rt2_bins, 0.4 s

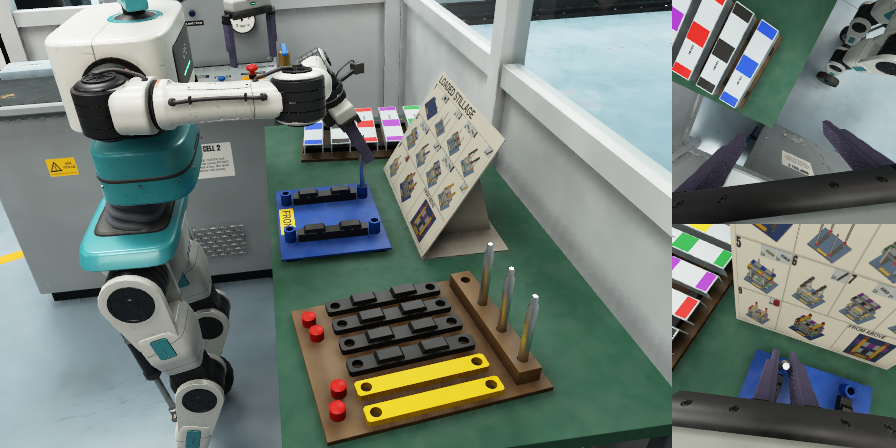R 519 63 946, 44 9 -89, 20 -98 0, 15. L 260 501 1072, 0 0 -100, -81 -59 0, 128. Base. Camera 336 -1135 1539, 7 84 -55, 99 -11 -4

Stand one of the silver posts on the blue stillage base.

0 128 127 124 128 128 128 255 128 128 128 128 128 128 0 128 128 128
